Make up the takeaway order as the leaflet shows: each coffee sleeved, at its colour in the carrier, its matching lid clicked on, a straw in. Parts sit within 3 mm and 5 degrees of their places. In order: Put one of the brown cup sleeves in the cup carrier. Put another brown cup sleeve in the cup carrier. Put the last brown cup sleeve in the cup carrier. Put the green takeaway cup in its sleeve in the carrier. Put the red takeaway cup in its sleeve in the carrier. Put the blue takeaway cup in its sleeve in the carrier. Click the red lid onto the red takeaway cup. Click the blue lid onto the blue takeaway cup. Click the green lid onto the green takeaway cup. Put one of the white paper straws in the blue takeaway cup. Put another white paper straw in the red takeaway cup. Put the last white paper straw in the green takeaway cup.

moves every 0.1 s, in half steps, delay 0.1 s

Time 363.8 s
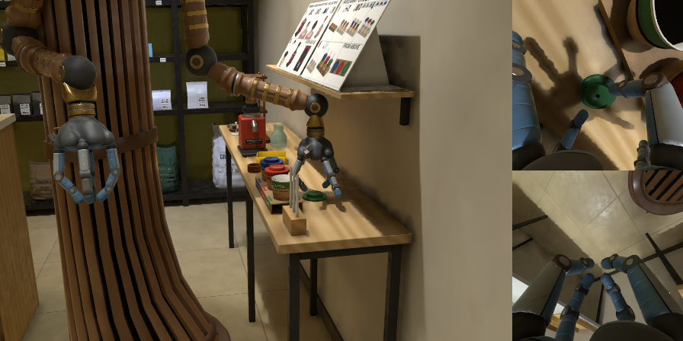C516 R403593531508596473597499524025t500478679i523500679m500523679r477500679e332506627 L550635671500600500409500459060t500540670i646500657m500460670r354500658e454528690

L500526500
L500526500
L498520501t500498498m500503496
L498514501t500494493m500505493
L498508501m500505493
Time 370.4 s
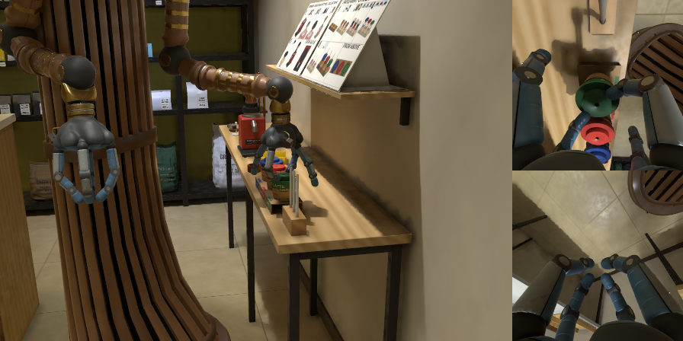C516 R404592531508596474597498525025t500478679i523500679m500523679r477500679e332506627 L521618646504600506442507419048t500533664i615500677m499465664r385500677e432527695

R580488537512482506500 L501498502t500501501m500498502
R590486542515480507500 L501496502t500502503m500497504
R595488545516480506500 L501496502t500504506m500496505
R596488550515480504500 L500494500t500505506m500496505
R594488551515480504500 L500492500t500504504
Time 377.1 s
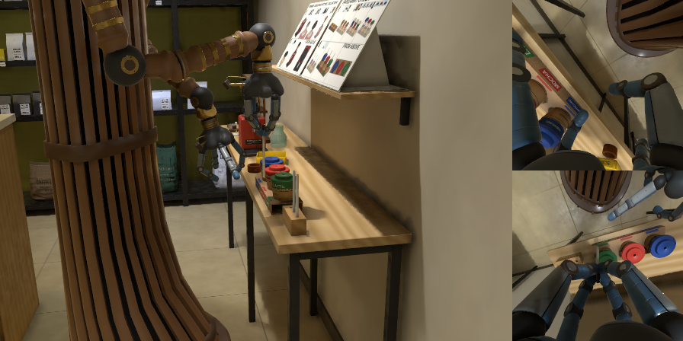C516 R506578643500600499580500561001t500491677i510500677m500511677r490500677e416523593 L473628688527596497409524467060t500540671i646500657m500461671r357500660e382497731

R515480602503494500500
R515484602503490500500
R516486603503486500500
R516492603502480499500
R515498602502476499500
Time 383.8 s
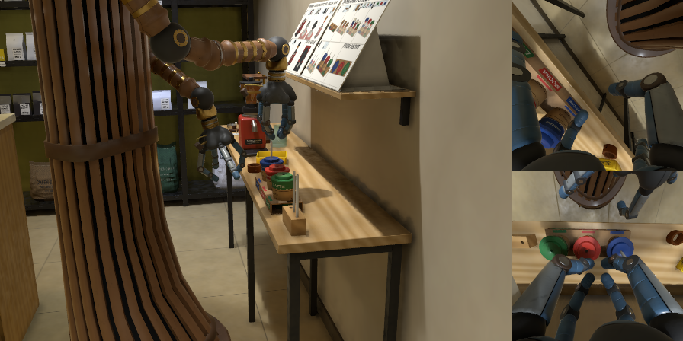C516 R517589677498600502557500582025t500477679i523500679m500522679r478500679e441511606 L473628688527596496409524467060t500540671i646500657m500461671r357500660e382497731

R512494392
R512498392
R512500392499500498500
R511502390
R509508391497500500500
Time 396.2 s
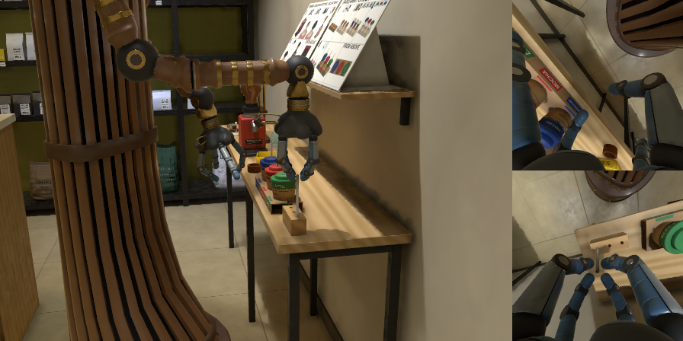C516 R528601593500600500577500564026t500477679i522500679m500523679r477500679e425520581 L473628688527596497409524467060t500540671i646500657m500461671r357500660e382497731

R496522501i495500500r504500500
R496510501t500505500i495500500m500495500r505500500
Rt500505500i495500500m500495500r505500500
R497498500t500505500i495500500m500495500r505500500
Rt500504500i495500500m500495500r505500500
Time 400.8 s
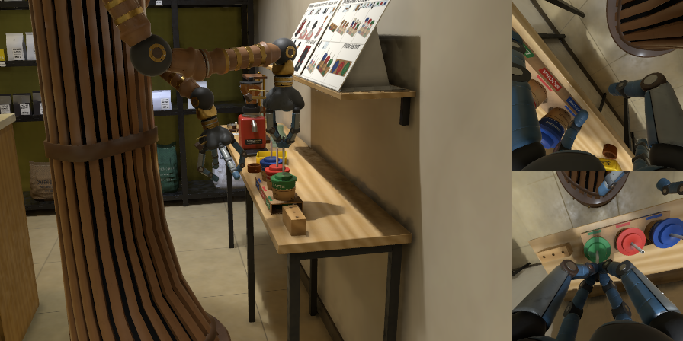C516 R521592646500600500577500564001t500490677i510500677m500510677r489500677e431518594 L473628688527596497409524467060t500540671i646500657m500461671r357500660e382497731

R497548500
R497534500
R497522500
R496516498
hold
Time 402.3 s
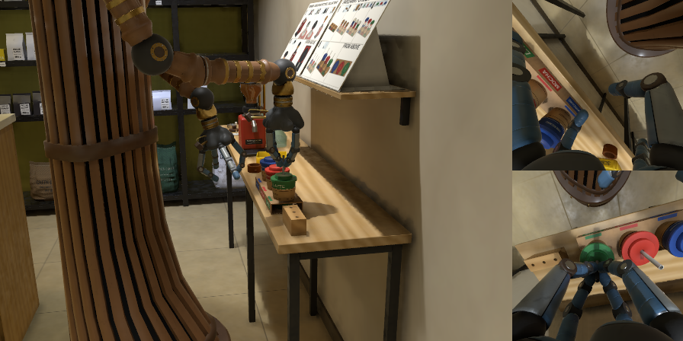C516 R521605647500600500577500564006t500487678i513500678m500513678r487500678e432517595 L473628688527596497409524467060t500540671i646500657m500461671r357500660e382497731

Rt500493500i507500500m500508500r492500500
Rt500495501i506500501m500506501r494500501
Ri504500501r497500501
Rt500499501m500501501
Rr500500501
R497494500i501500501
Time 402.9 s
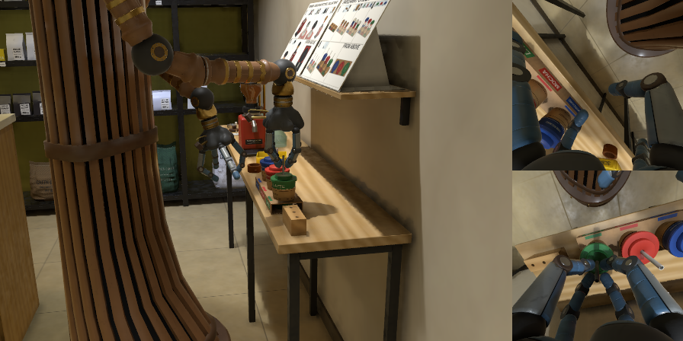C516 R521605647500600500577500564021t500480679i520500678m500520678r479500678e432517595 L473628688527596497409524467060t500540671i646500657m500461671r357500660e382497731

R497480500
R496464498
R495452496
R491448491501502502500t500497500i503500500m500503500r497500500
R479456471505504504500t500491500i508500500m500509500r491500500
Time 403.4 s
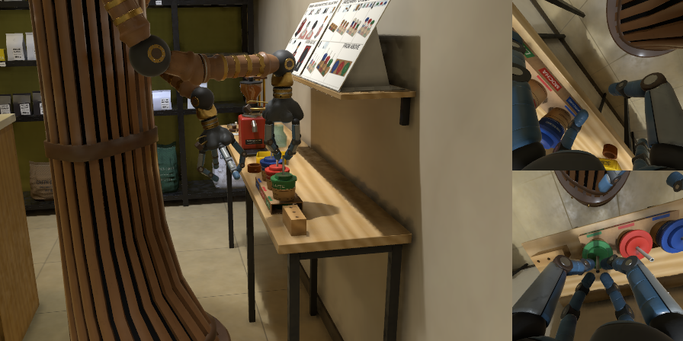C516 R521597646500600501577499563021t500479679i521500679m500520679r479500679e430518594 L473628688527596497409524467060t500540671i646500657m500461671r357500660e382497731

R466468448511506505500t500486500i513500500m500514500r486500500
R451488430512506506500t500484500i517500500m500517500r483500500
R440506422510506508500t500483500i518500500m500518500r482500500
R434524424507504507500t500483500i519500500m500519500r481500500
R432536428503502508500t500482500i519500500m500519500r481500500
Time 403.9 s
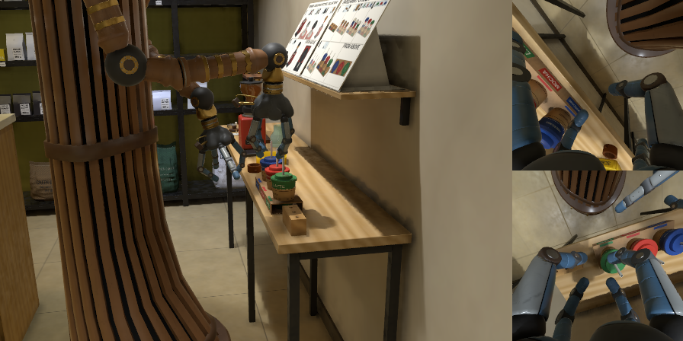C516 R509593630496599510580497559064t500458679i541500679m500541678r459500679e416523589 L473628687527596497409524467060t500540671i646500657m500461671r357500660e382497731

R428542433499500506500t500486500i516500500m500516500r484500500
R426544437497498502500t500491500
R424544441494496499500
R422544445489496495500
R421544453488496494500
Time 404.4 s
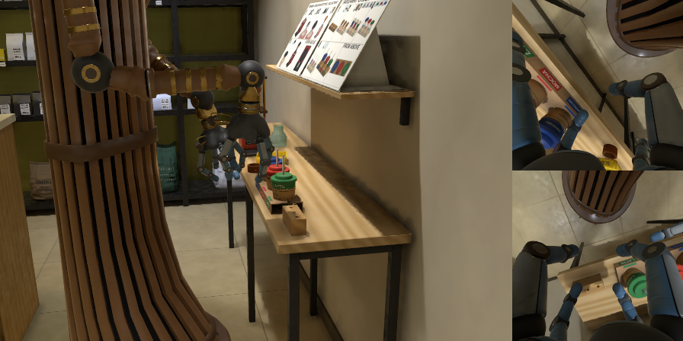C516 R490604613494599509579499561099t500440679i559500679m500559679r440500679e394527589 L473628688527596496409524467060t500540671i646500657m500461671r357500660e382497731

R428540460487496492500
R443530471490496492500
R462520480491498494500
R481510491
hold
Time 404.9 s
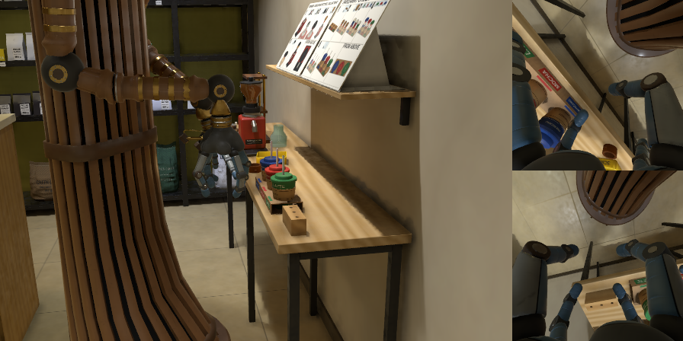C516 R475613604500600500578500563100t500440679i560500679m500560678r440500679e373527593 L473628688527596497409524467060t500540671i646500657m500461671r357500660e382497731

R500500500
hold
hold
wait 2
R502500499
hold
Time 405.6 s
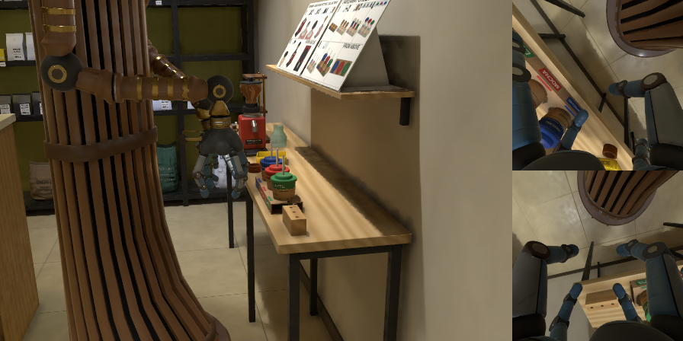C516 R475613604500600500578500563100t500440679i560500679m500560678r440500679e373527593 L473628688527596497409524467060t500540671i646500657m500461671r357500660e382497731

hold
hold
R510494510502498503500t500506500i495500500m500495500r505500500
R522484524505496507500t500511500i489500500m500489500r511500500
R535476539507496510500t500512500i488500500m500489500r512500500
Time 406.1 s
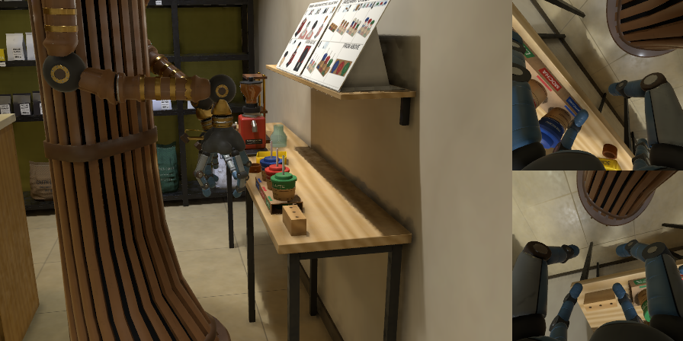C516 R476612606499600501577501564094t500443679i558500679m500557679r442500679e374527593 L473628688527596497409524467060t500540671i646500657m500461671r357500660e382497731

R544472549509496513500t500512500i488500500m500489500r512500500
R547468557509494513500t500512500i488500500m500489500r512500500
R547466560509494513500t500512500i488500500m500489500r512500500
R543466561510494510500t500512500i488500500m500489500r512500500
R541466562509494509500t500512500i488500500m500488500r512500500
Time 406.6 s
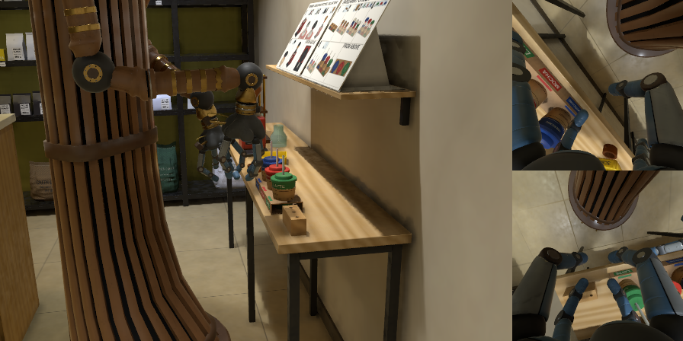C516 R488604621487599507574504567057t500463679i539500679m500540679r461500679e394527590 L473628688527596497409524467060t500540671i646500657m500461671r357500660e382497731

R538468564507494507500t500512500i488500500m500488500r512500500
R536468568506494505500t500505500i489500500m500488500r511500500
R531468569505494504500t500504500i494500500m500495500r506500500
R529470570504494502500t500502500i496500500m500495500r504500500
R526472572503494498500t500506498i493500497m500494497r507500497
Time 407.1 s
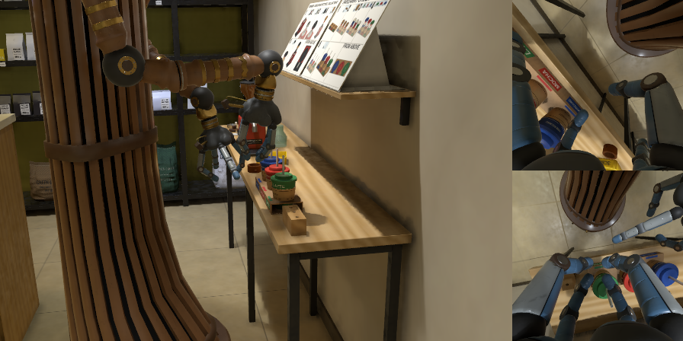C516 R498595639481598511569505572031t500476679i524500679m500526679r475500679e414524590 L473628688527596497409524467060t500540671i646500657m500461671r357500660e382497731

R525474573502494496500t500501500i499500500m500498500r502500500
R521476575500494497500m500499500
R520478577499496496500r498500501
R520482577498496494500
R518486578499494491500
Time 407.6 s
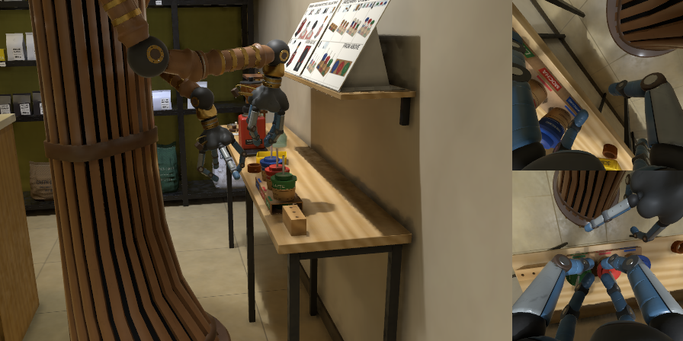C516 R505589660484598509566504575026t500477679i523500679m500523679r478500679e429519595 L473628688527596497409524467060t500540671i646500657m500461671r357500660e382497731

R516490579499494491500
R514496578498494490500
R514502578496494488500
R512506580496494488500
R511510578496494488500
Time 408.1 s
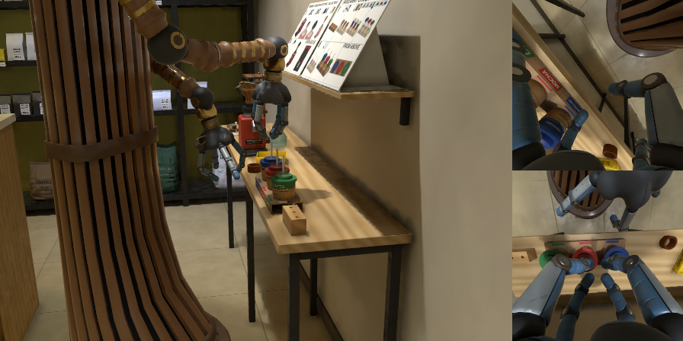C516 R511589682491600504562502579026t500477679i523500679m500523679r478500679e440511606 L473628688527596497409524467060t500540671i646500657m500461671r357500660e382497731

R510514574496496488500
R507516559498496490500
R505514538499498491500
R502508516
hold
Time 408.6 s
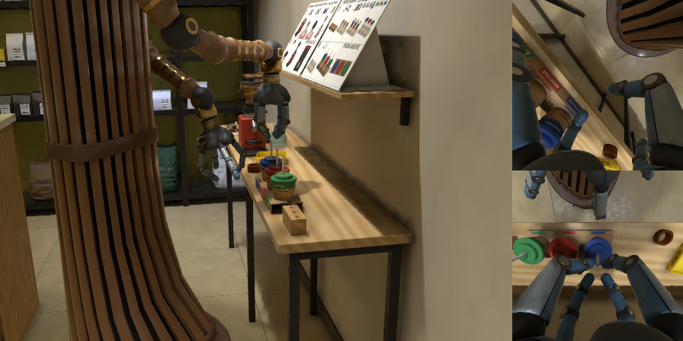C516 R514593698500600499559501581026t500477679i523500679m500523679r478500679e447503620 L473628688527596496409524467060t500540671i646500657m500461671r357500660e382497731

hold
R496500498
hold
hold
R497498500
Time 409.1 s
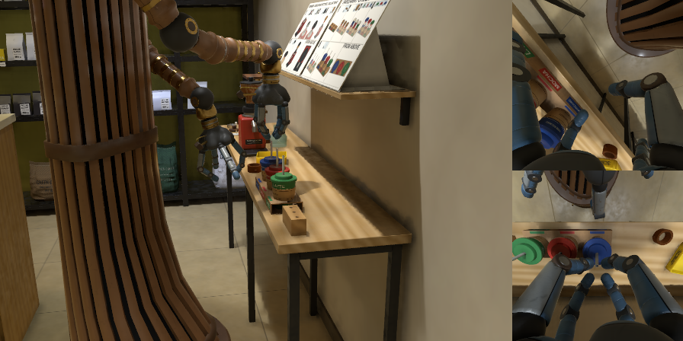C516 R514593698500600500559500581026t500477679i523500679m500523679r478500679e447504620 L473628688527596497409524467060t500540671i646500657m500461671r357500660e382497731

hold
hold
R496518498
R497538500
R497552500
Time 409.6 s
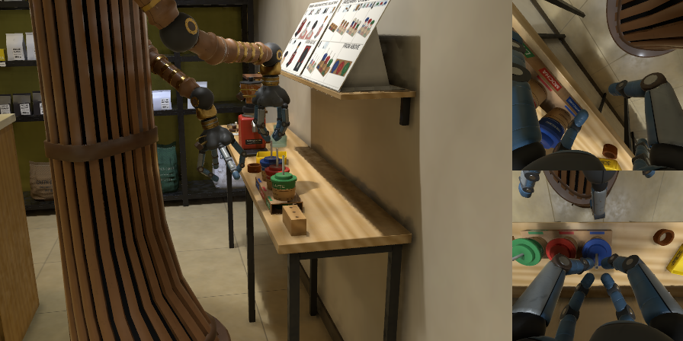C516 R513596698500600500559500581026t500477679i523500679m500523679r478500679e447504620 L473628688527596497409524467060t500540671i646500657m500461671r357500660e382497731

R499558498
R498550497
R499534498
R496524498
R496516498
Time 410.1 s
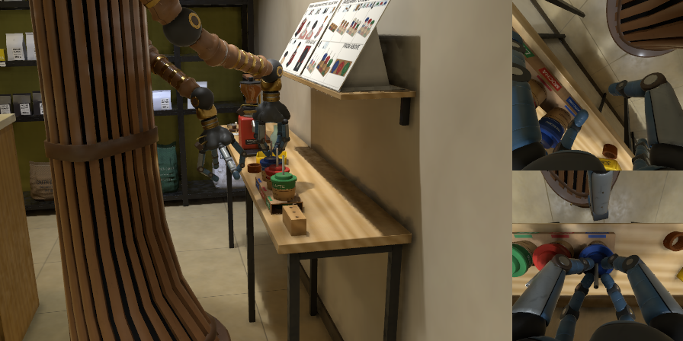C516 R513609698500600500559500581026t500477679i523500679m500523679r478500679e448500626 L473628688527596497409524467060t500540671i646500657m500461671r357500660e382497731

R499510498
R500508500
R499510498i500501500
R499514498
R499516498500502500500
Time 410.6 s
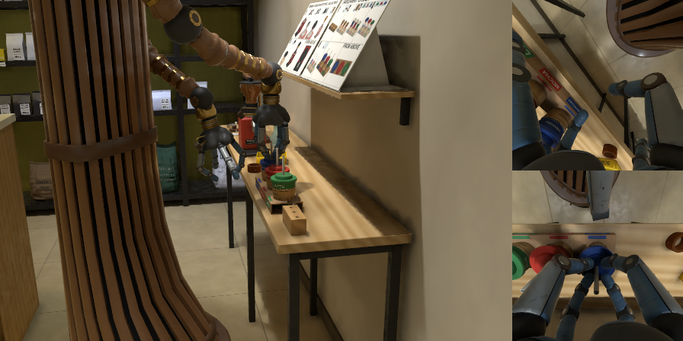C516 R513611698500600500559500581026t500477679i523499679m500523679r478500679e449499628 L473628688527596497409524467060t500540671i646500657m500461671r357500660e382497731

R498518497500506500500i500502500
R498520497500508497500
R496522498500510497500
R496522498502514499500t500501500i500503500r499500501
R496522498502514499500r498500501
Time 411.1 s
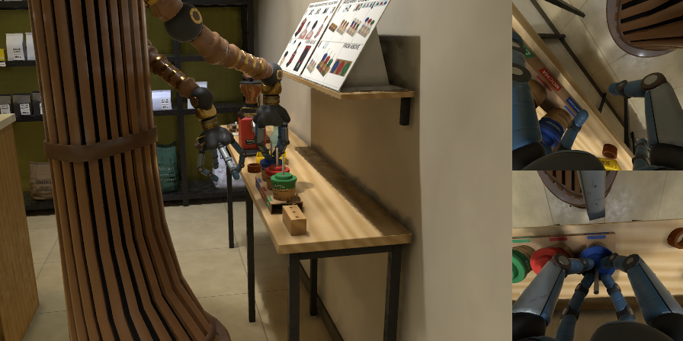C516 R514611698500600499564501577025t500477679i523498678m501522678r478500678e449497630 L473628688527596497409524467060t500540671i646500657m500461671r357500660e382497731

R495524496502514499500i499505500m499501501
R495524496502516499500
R495524496502516499500i499506501
R495524496502516499500t500499501i499507501m498502502
R495524496502516499500i500508501r497499502
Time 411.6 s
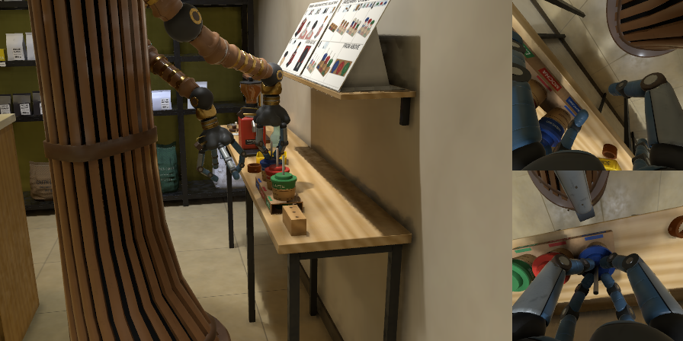C516 R514612698500600500574501568023t500479678i522496678m501522678r478501678e449497630 L473628688527596497409524467060t500540671i646500657m500461671r357500660e382497731

R497526495500514500500i500509501
R497526495500514500500t500498502i501510501
R495526496502514499500i501511501m497504502r497498502
R494526495502512499500t500497502i501510501
R494526495500510500500i502504501
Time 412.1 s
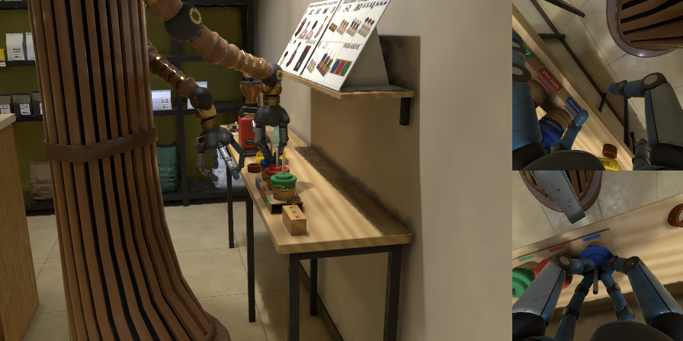C516 R514612698500600500581500559022t500479678i521504678m501521678r478501678e449497631 L473628688527596497409524467060t500540671i646500657m500461671r357500660e382497731

Ri503503502m496505503
Ri503502502
Rt500496502i504501502m496506503
Ri504500502m496507503r496498503
Ri505500502
Ri505499502m496508503
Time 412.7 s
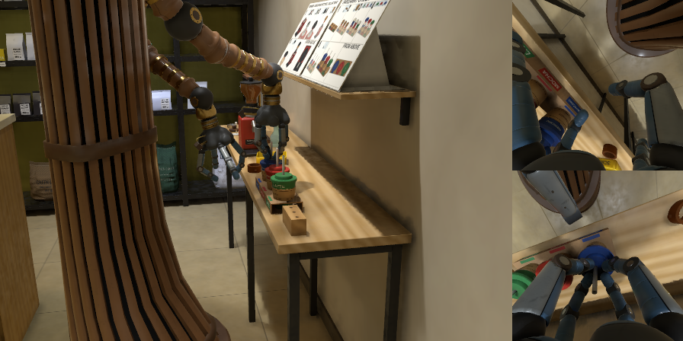C516 R514612698500600499583501556023t500478678i521504678m500521678r478500679e449496632 L473628688527596497409524467060t500540671i646500657m500461671r357500660e382497731

Ri506498502
Ri506497503m497508503
R493522493r495499503
R493508493i505497502m498508503
R491484491t500497502i506496502r495500502
R493448493m500506503
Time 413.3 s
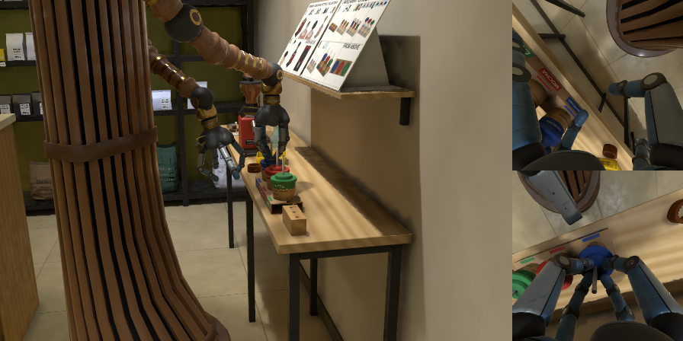C516 R514611698500600499583501556030t500476680i524501680m497525680r476499680e449497630 L473628688527596496409524466060t500540671i646500657m500461671r357500660e382497731

R498416497502500499500t500501499i499499499m502499499r500501499
R497414495t500502499i496501499m503495498r503501499
R496428491501500502500t500500499i498501499m502497498r501501499
R495450469503500508500t500493499i505501499m501504499r495500499
R494470443506500513500t500488499i512500499m500511499r488500499
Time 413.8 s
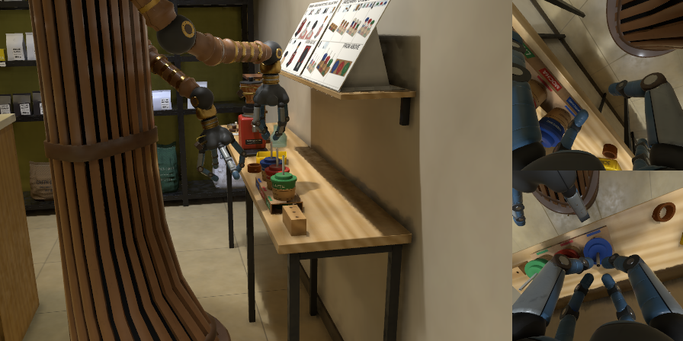C516 R513592697500600501583499556030t500475679i524500679m500525679r475500680e445505620 L473628688527596497409524467060t500540671i646500657m500461671r357500660e382497731

R493482414509500516500t500484500i517500500m500516500r483500500
R490486395510500518500t500483500i519500500m500518500r482500500
R484492387511502516500t500483500i519500500m500519500r481500500
R477500387510502515500t500483500i519500500m500519500r481500500
R469510390508502511500t500487500i514500500m500514500r486500500
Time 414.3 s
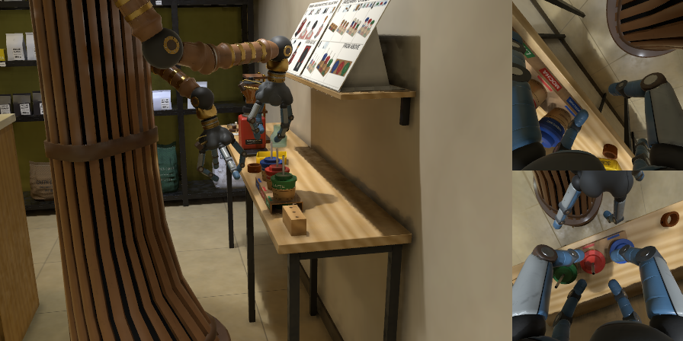C516 R510588672486598511583505556078t500450679i549500679m500549679r452500679e437514604 L473628687527596496409524467060t500540671i646500657m500461671r357500660e382497731

R467518394504502509500
R464524396502502506500
R460530398
R455534402500500500500
R451536402498500497500
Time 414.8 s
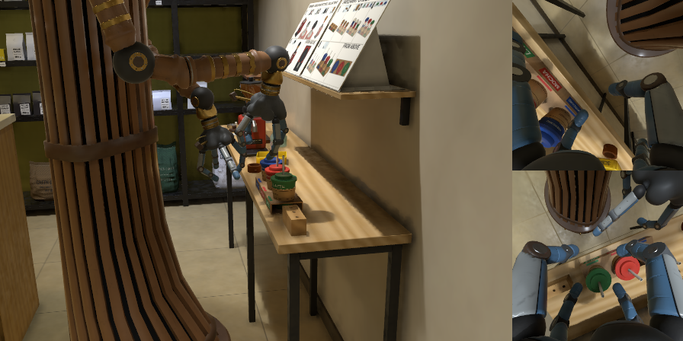C516 R501594644482597516583507555100t500440679i560500679m500560679r441500679e420522592 L473628688527596496409524466060t500540671i646500657m500461671r357500660e382497731

R446538406494500495500
R442540411490500492500
R439542416488498489500 L497500500
R435542418486498488500
R436540423485498486500
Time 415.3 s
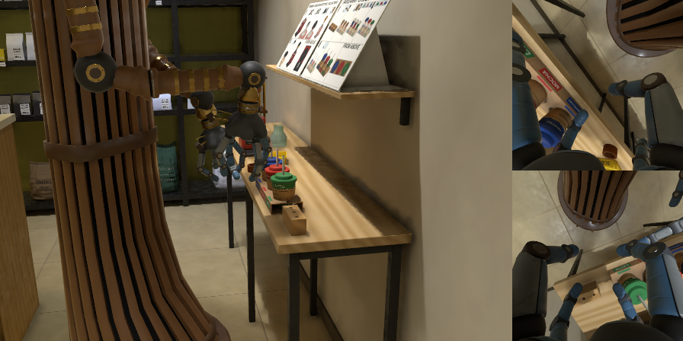C516 R487605619489599511583503555100t500440679i560500679m500560679r441500679e396527590 L473628688527596497409524467060t500540671i646500657m500461671r357500660e382497731

R441538429484498484500
R452530446486498488500
R466520463490500490500
R483510480494500495500
R493504493
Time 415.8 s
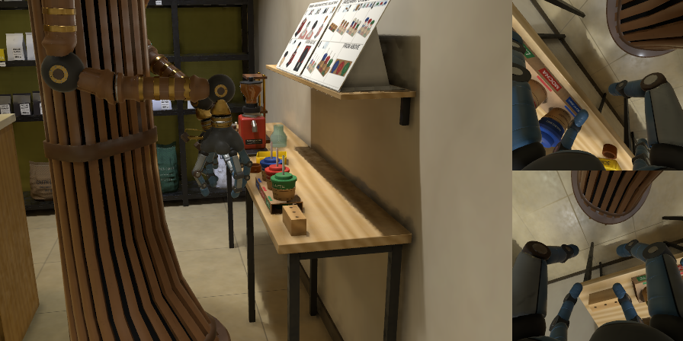C516 R475613605500600501583499556100t500440679i560500679m500560679r441500679e374527592 L473628688527596497409524467060t500540671i646500657m500461671r357500660e382497731

hold
hold
hold
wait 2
R502500499
hold
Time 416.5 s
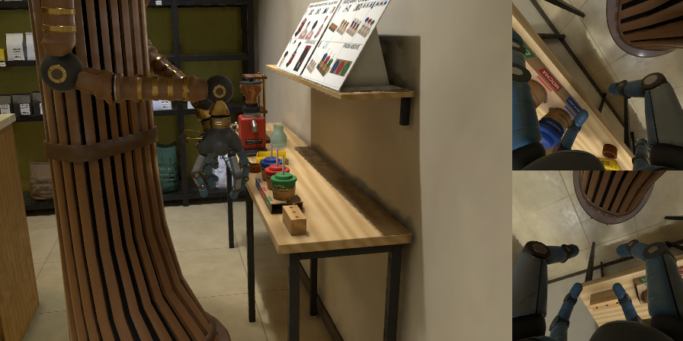C516 R475613604500600500583500556100t500440679i560500679m500560679r441500679e373527593 L473628688527596497409524467060t500540671i646500657m500461671r357500660e382497731

hold
hold
hold
hold
hold
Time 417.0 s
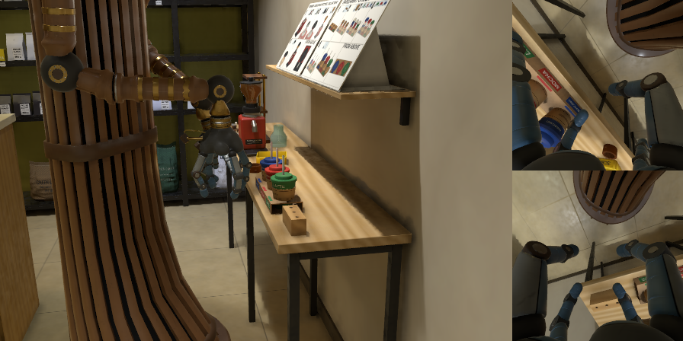C516 R475613604500600500583500556100t500440679i560500679m500560679r441500679e373527593 L473628688527596497409524467060t500540671i646500657m500461671r357500660e382497731

hold
hold
hold
hold
hold
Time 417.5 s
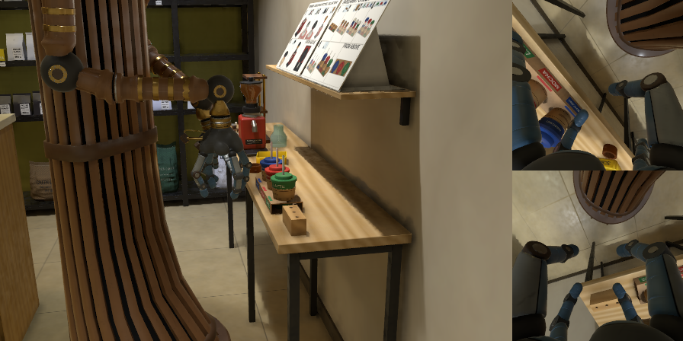C516 R475613604500600500583500556100t500440679i560500679m500560679r441500679e373527593 L473628688527596497409524467060t500540671i646500657m500461671r357500660e382497731

done
